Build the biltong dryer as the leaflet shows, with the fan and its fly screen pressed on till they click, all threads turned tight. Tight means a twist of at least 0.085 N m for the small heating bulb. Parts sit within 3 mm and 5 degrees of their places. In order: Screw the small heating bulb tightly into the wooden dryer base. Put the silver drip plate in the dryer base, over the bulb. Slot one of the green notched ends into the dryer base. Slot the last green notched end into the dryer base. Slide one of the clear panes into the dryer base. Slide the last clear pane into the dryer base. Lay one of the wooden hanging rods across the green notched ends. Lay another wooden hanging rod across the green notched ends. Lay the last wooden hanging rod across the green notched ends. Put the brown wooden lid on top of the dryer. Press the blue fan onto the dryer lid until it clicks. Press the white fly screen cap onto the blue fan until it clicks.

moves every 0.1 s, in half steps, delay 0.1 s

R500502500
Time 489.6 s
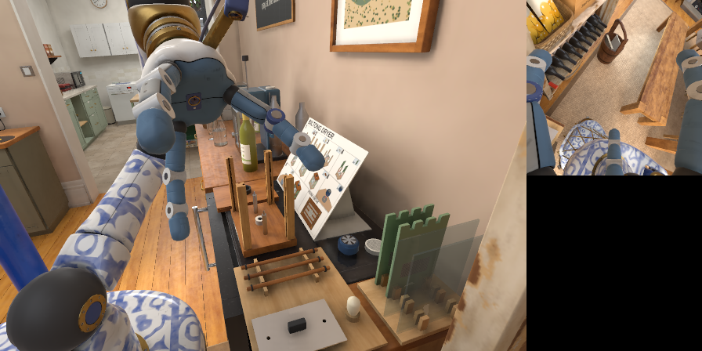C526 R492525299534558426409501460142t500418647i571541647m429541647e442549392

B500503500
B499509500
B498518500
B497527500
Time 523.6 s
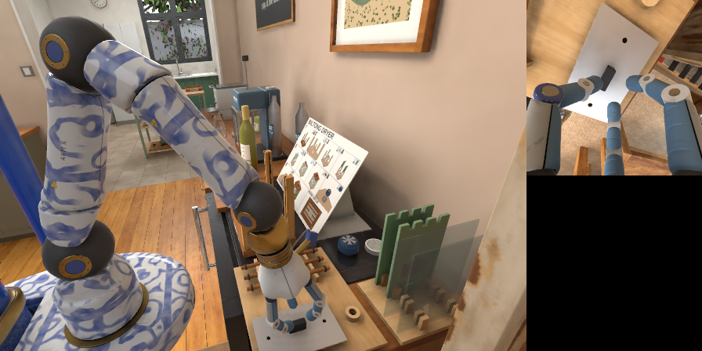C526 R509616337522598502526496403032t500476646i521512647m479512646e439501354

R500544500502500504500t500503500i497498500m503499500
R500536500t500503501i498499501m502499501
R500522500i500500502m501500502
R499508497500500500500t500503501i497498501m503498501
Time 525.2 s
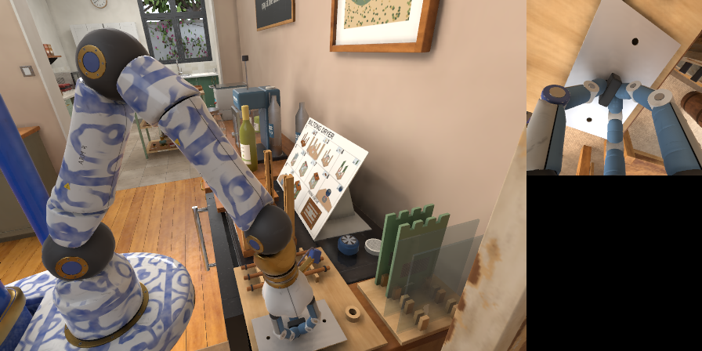C526 R510626337517598504526500403006t500482646i506505644m495505645e449505355

R499478502
R498466508499494502500t500515492i485490489m516489488
R496454519499488502500
R492442533499480502500
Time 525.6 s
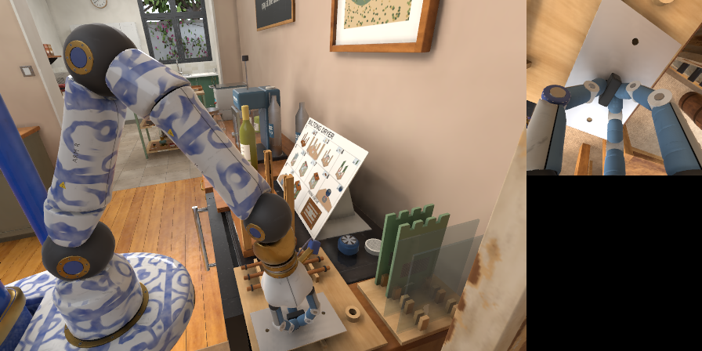C526 R509620339516599505529500404006t500482646i506505644m495505645e445504355

R490434545499470502500
R487430553498466503500
R486430555498464503500
R486430555498464503500
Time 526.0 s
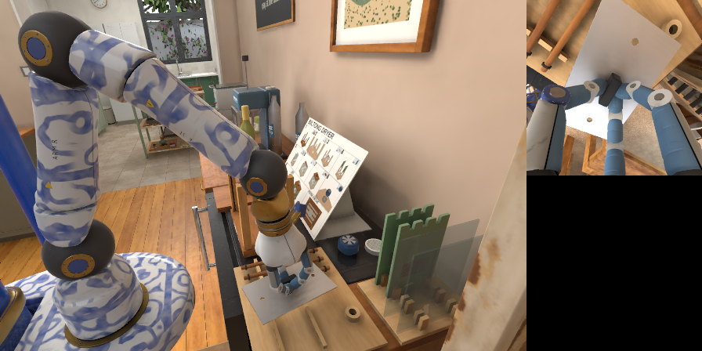C526 R507607347514599506546499411006t500482646i506505644m495505645e433499353

R485430556499464502500
R485430556499464502500
R484430558501464503500
R483430560501464503500
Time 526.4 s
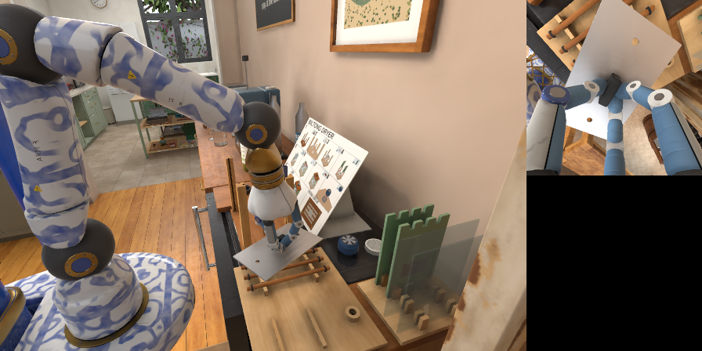C526 R504592359511599508568498427006t500482646i506505644m495505645e423497350

R483432560501464503500
R481434563502464501500
R481440568502464501500
R481448572503464502500
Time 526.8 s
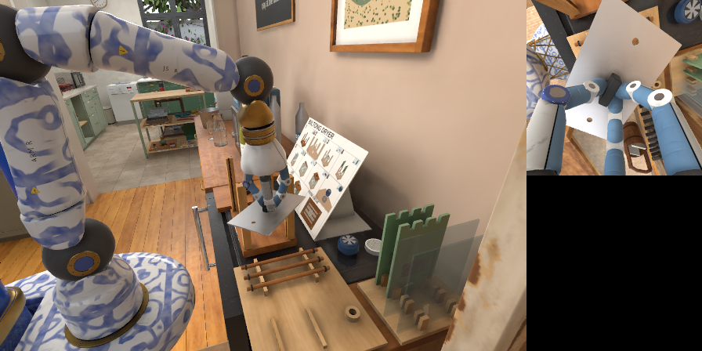C526 R500576372508599511585499448006t500482646i506505644m495505645e418497348

R484456579503464502500
R488468583502464501500
R488478588502464501500
R489486589502464501500
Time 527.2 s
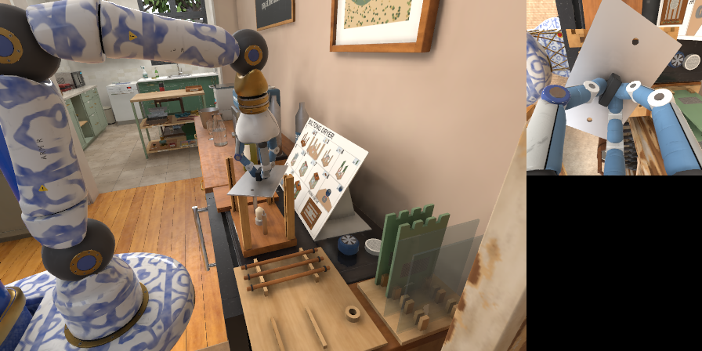C526 R496565391503599513597500476006t500482646i506505644m495505645e419497350

R490492592502464501500
R490502592502464501500
R489510589503464502500
R490520584504466500500
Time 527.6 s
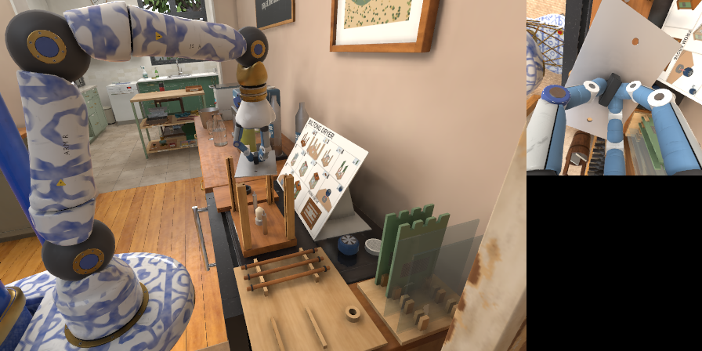C526 R494564411499599514600501503006t500482646i506505644m495505645e425498358

R492528577504468500500e520510542
R492528560504474500500e514510536
R494524543504482500500
R497514521503492499500
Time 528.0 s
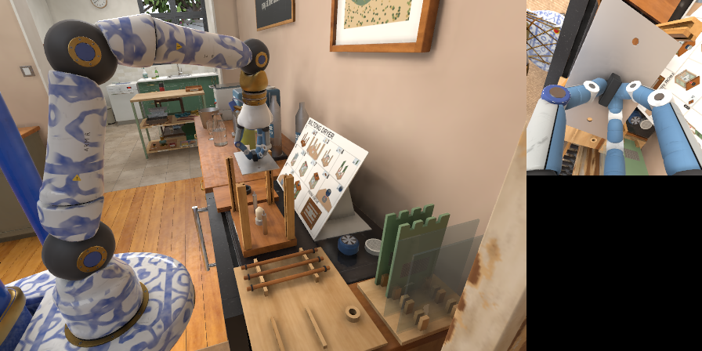C526 R492569426495599516597501525006t500482646i506505644m495505645e430501367

hold
hold
hold
hold
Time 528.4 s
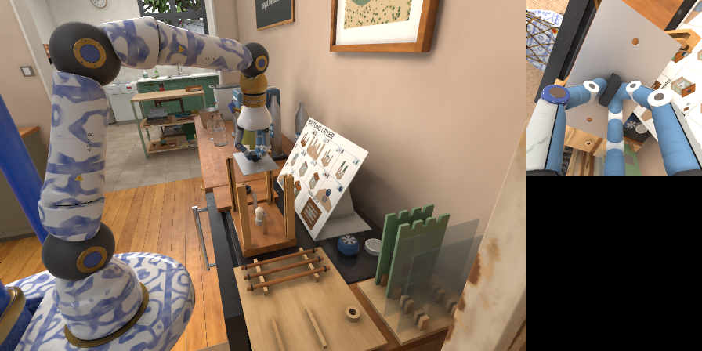C526 R491570428495599516596501527006t500482646i506505644m495505645e431501369

hold
R503528499501500503500
R507558500501500505500
R507586500500500504500
R503600499
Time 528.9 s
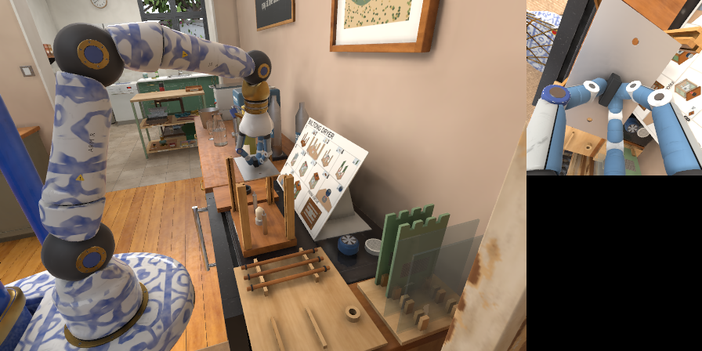C526 R492576428493598517596503527006t500482646i506505644m495505645e433502370

R498600499
R498590499
R500568500
R500550500
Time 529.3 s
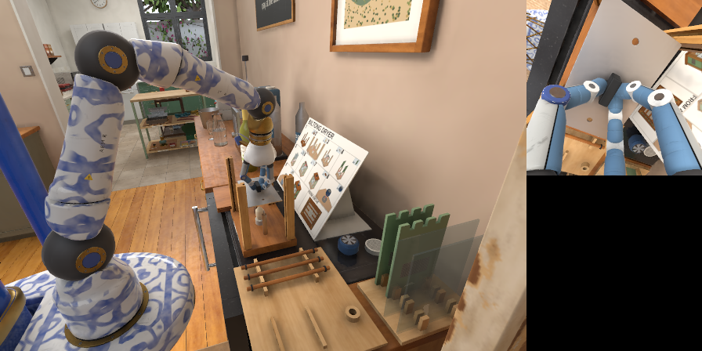C526 R492597428492598516596504527006t500482646i506505644m495505645e437505374

R500538500
R501532498
R501518498
R500506500
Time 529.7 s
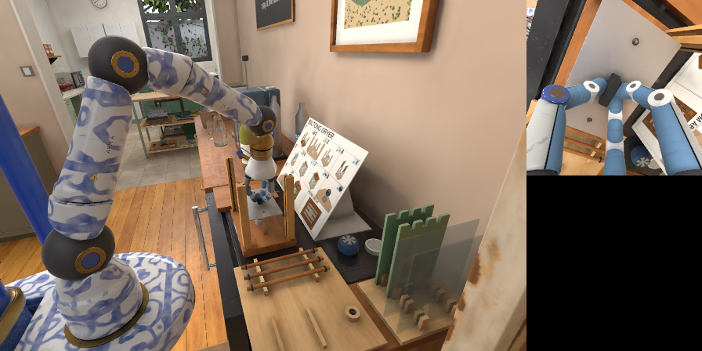C526 R492606428492598516596504527006t500482646i506505644m495505645e440506377

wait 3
Rt500508497i492495495m508494495
R500500500t500501500i499500500m501500500
Rt500499500i501500500m499500500
Rt500499500i501500500m499500500
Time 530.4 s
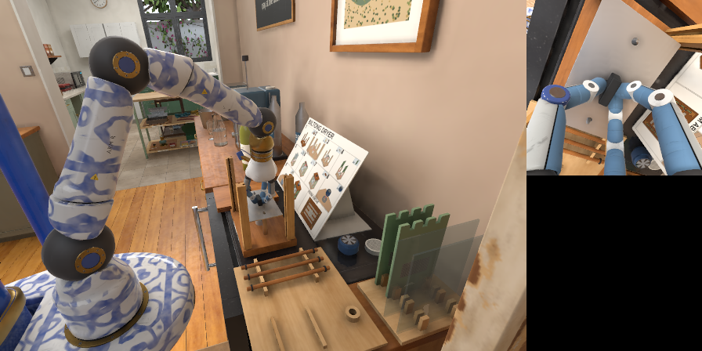C526 R492606428492598516596503527008t500481647i507506645m494506645e440507377

Rt500498499i502501499m498501499
Rt500498499i502501499m498501499
Rt500492500i511505501m488506501
Ri512505502m487506501
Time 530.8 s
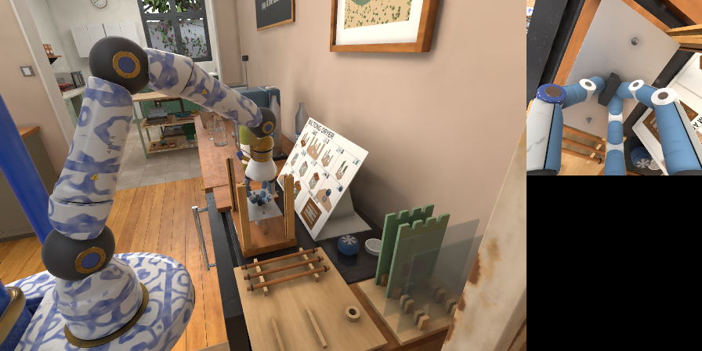C526 R492606428492598516596503527013t500478646i509507644m492507645e440507377

Rt500496500i510505502m489505501
R498498499t500501500m494502501
R498478499t500503500i503501501
R502456501500502500500i499499501m501499501
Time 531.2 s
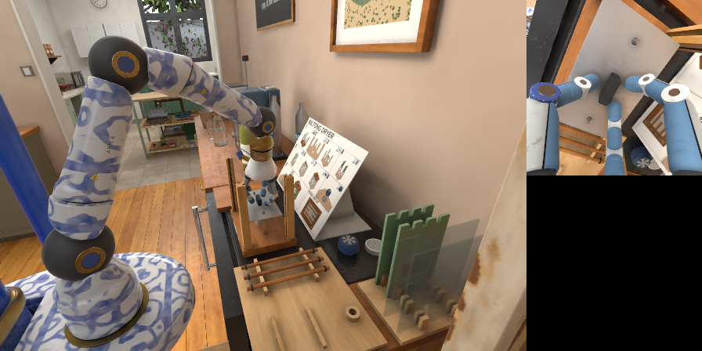C526 R492605428492598516596504527033t500473646i520512646m479512646e439506377

R511448504498508499500t500505500i496498500m503498500
R523450511497514498500i495497500m504498500
R538446515494524494500t500505500m504498500
R549442515493532491500t500501499i498499499m502499499
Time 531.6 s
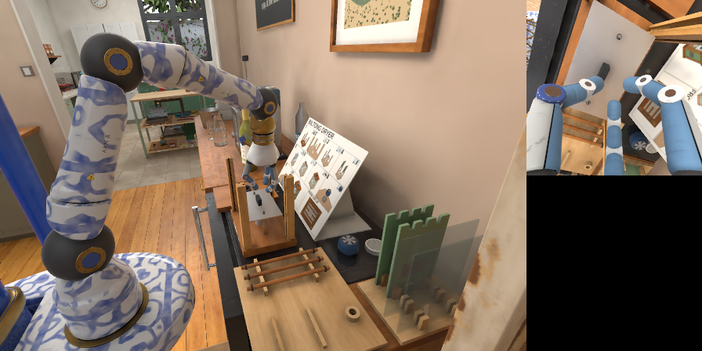C526 R495595429494599516598503521027t500478646i518510647m481511646e438505375

R556442512493536491500t500507498i491495496m509495496
R559446507494536490500t500501500i498499499m502499499
R560452496494536490500t500506498i492495497m507496497
R562458485497536489500t500499501i504502502m496502502
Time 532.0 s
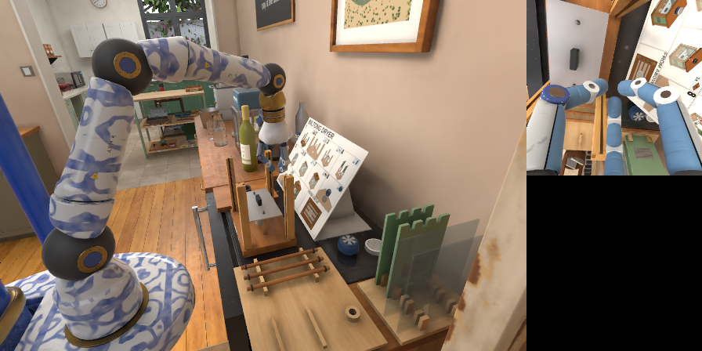C526 R508581431505599510600496492015t500483645i512507645m487508644e439507379

R565468473500536488500
R564474461500536488500t500497502
R566480451500536488500m498501501
R567484442502536489500
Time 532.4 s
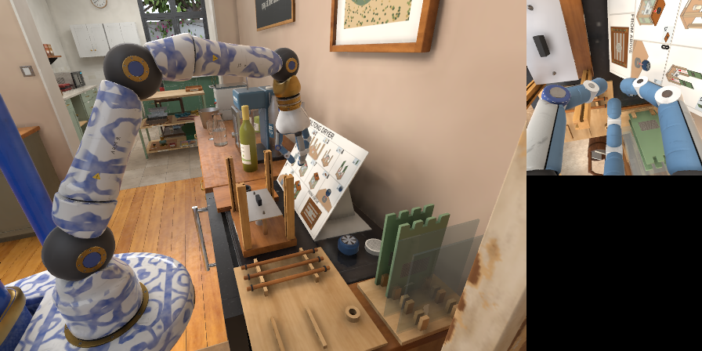C526 R523574424515599507593488466020t500482646i515509646m484509646e443509380

R567490433503536488500
R566492432504536486500
R564494431505536487500
R563494433505534487500e514504496
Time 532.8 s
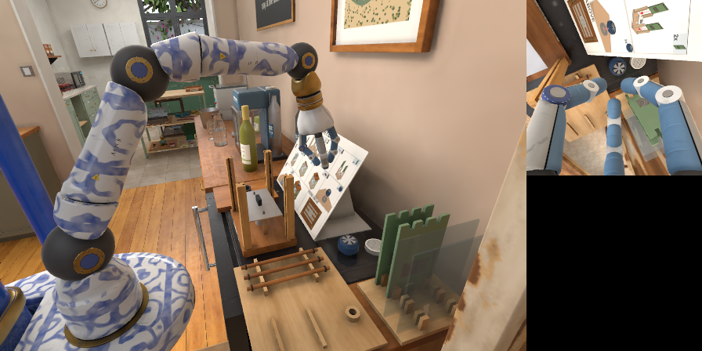C526 R538571410525597504579482441021t500481647i515509646m484509646e446510379

R560492433506534485500e513504498
R558492437507534483500
R557494431509534484500
R557498431509534484500
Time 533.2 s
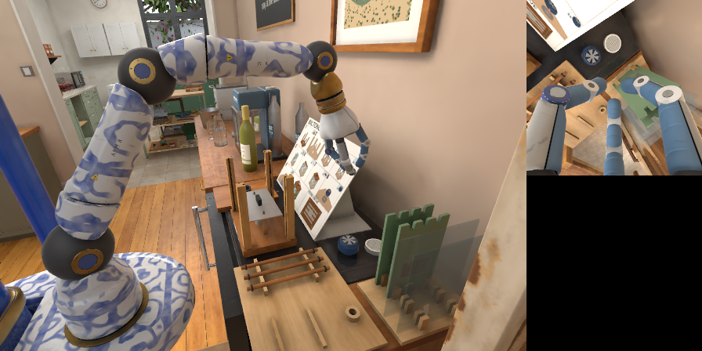C526 R550569398534594501562479424021t500481647i515509646m484509646e450511378

R556502429509534484500
R556508429511532485500
R554514427512530484500
R550520430512528484500
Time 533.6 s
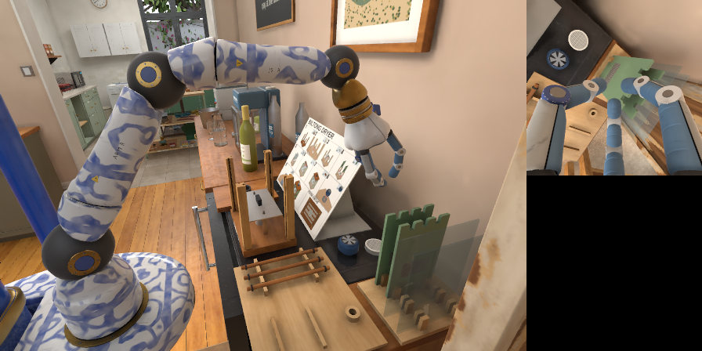C526 R564569380545589498535481408021t500481647i515509646m484509646e455513375

R538520443510524487500
R526516460508518491500
R514510480
R504506493
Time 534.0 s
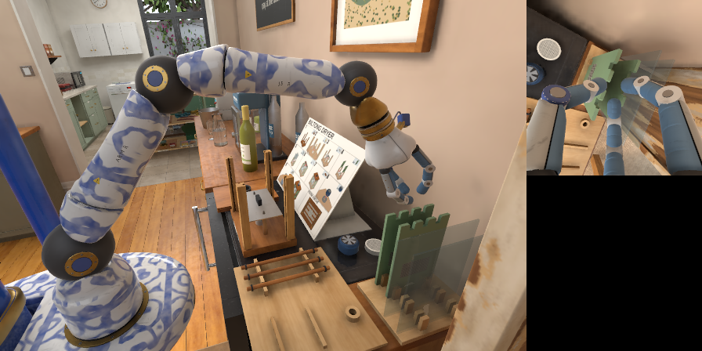C526 R572573369551586497519485403021t500481647i515509646m484509646e459515373

hold
hold
hold
R515512502
R528526503501502498500
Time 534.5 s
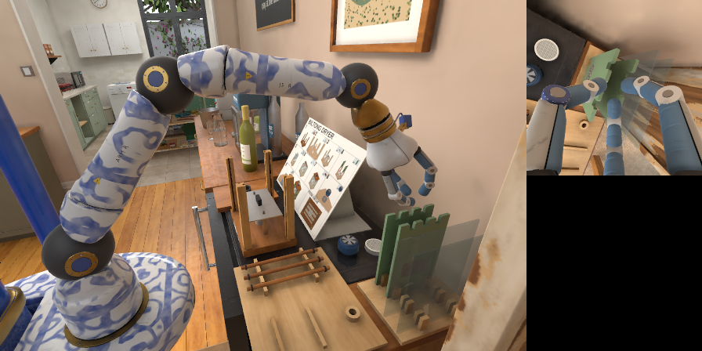C526 R572573369552586497519485403021t500481647i515509646m484509646e459515372

R527536502
R515540502
R506542501
R502542501t500503500i498499500m502499500
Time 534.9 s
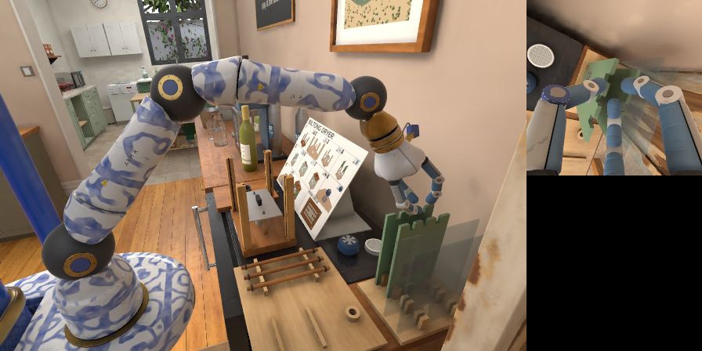C526 R577579369552585496518485403021t500481647i515509646m484509646e464519373

R500540500t500505500i496498500m504498500
R498536499t500505500
R498522499t500505500i496498500m504498500
R500508500t500505500i496498500m504498500
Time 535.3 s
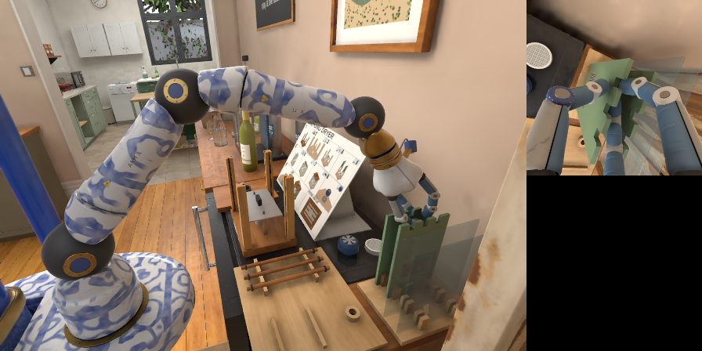C526 R577588370552585496518485403014t500486647i513507647m487508646e465521374

Rt500500499i496497500m504497500
Ri495496500m504497500
Ri495496499m505496499
Rt500501500i495496499m505496499
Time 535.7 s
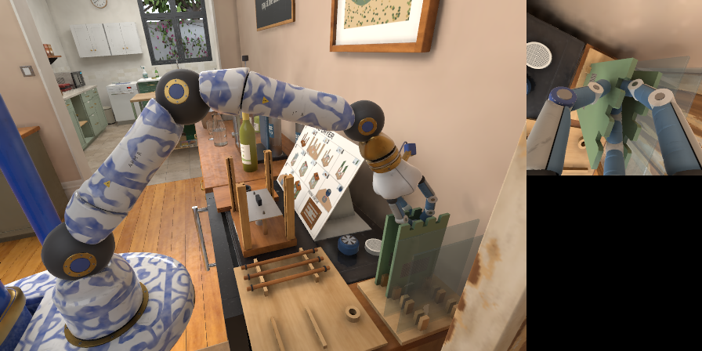C526 R577588370552585497518485403008t500486647i509506647m490506647e465521374

Rt500501500i496497499m505496499
Rt500510496i488492492m511493493
Rt500519489i477486481m522487482
Rt500526483i469482471m530483472
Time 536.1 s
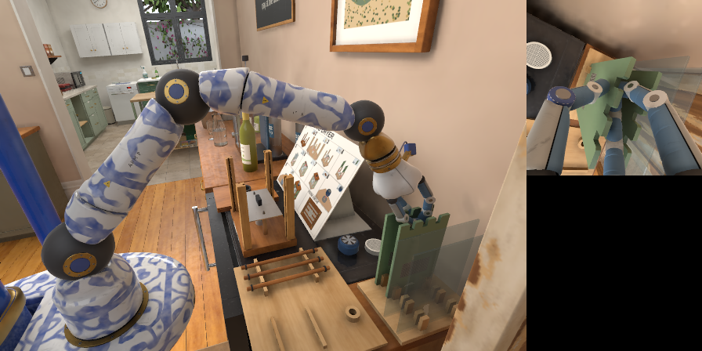C526 R577588370552585497518485403002t500486647i506504647m494504647e465521374

Rm529483473
Rt500525484
R498500499
R498488499
R500474500502500501500
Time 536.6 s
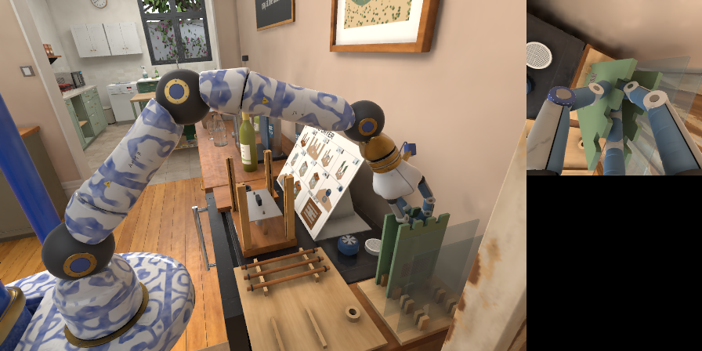C526 R577588370552585497518485403000t500488646i505504646m495504646e465521374

R501462498510500503500
R499456497516500505500
R496458500517500503500
R488460509512500503500
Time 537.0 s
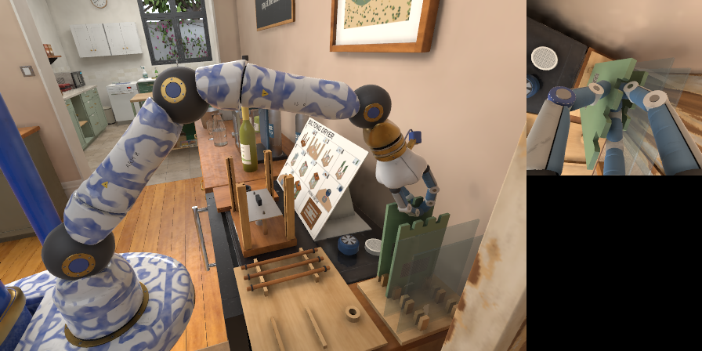C526 R577582370551586501518490402000t500488646i505504646m495504646e465519371

R469454528506502501500
R452448546
R439440560499504497500
R436438565498504496500
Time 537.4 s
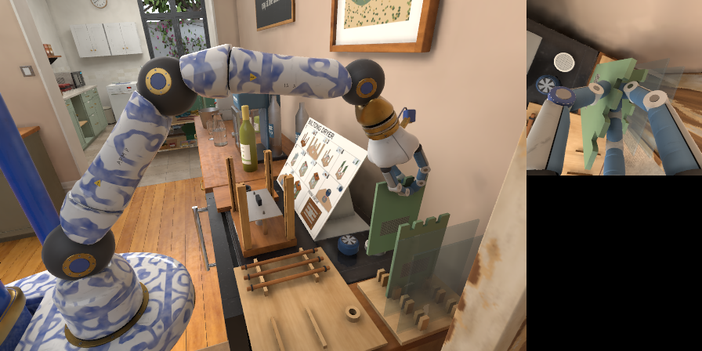C526 R571570375550586507517498402000t500488646i505503646m495504646e459514370

R434438565498504496500
R434438565499504497500
R434440565502506497500
R431442566503506495500
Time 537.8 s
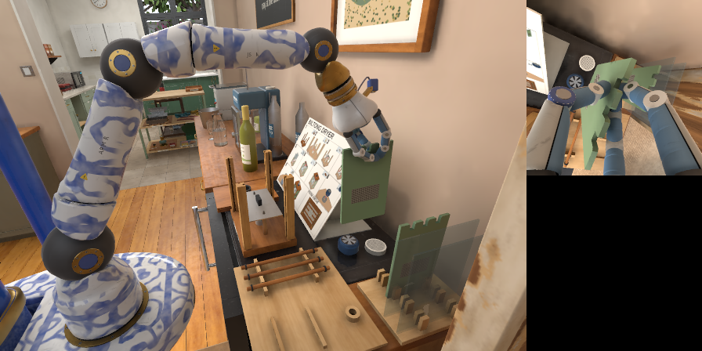C526 R559558388553585505515496401000t500488646i505503646m495504646e444507373

R431444566504504493500
R431446566507504492500
R429450570507502492500
R428452571506502494500
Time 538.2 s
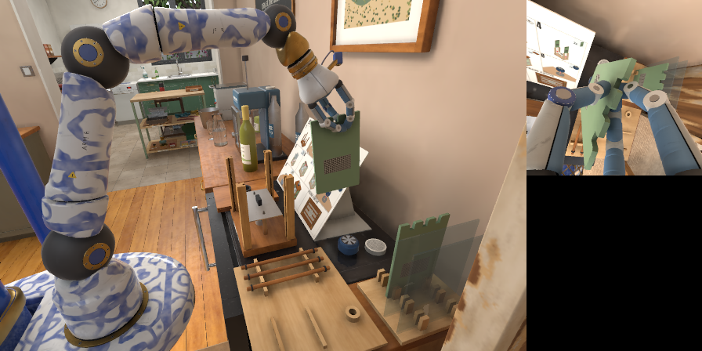C526 R543544404558582505511499401000t500488646i505503646m495504646e431502372

R430456572504500498500
R429462574503496499500
R424468574499494502500
R421470572497492505500
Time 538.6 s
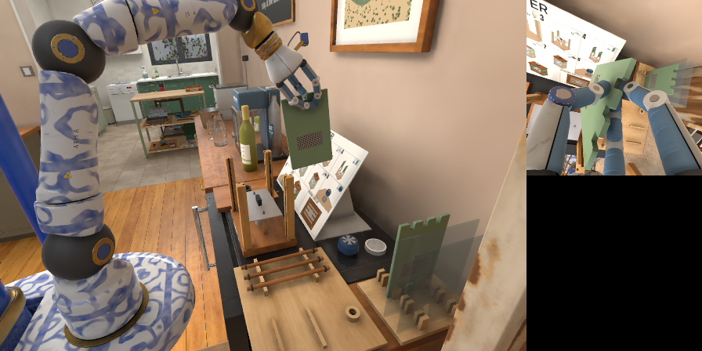C526 R527534420560579508511502401000t500488646i505503646m495504646e424500370

R417478570496490507500
R415486566495490509500
R411496564495490509500e482508527
R417504562495490509500e483508529
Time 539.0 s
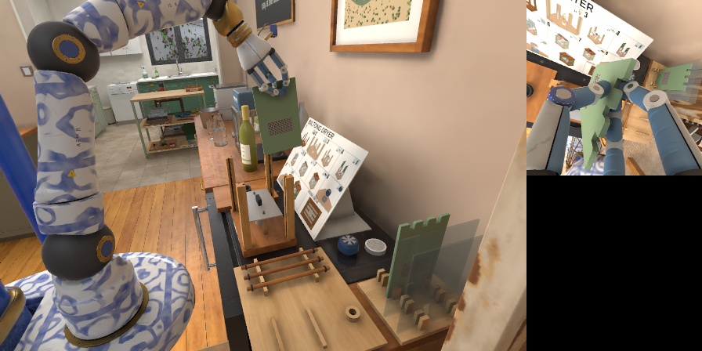C526 R509528435557582510518499402000t500488646i505503646m495504646e420500372

R426512559497492510500
R442516552499494509500
R455516541500496507500
R468514530499496506500
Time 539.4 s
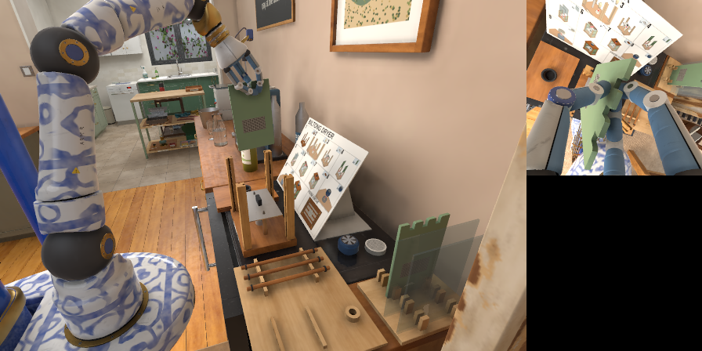C526 R493529447551585511523498403000t500488646i505503646m495504646e417502377

R484510516
R495506504
hold
hold
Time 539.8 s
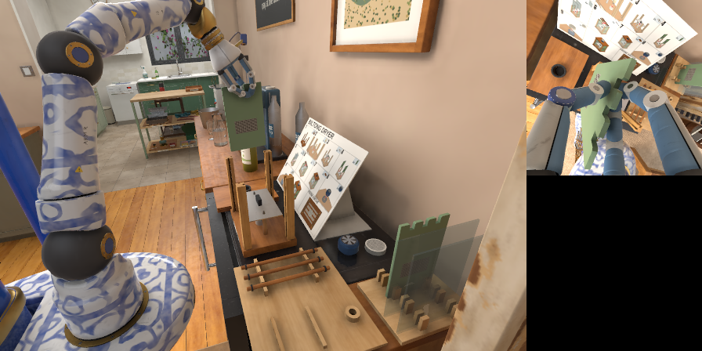C526 R489531452549587511525498403000t500488646i505503646m495504646e416503380

hold
R502508501497502501500
R502514501495506501500
R501516503492506502500
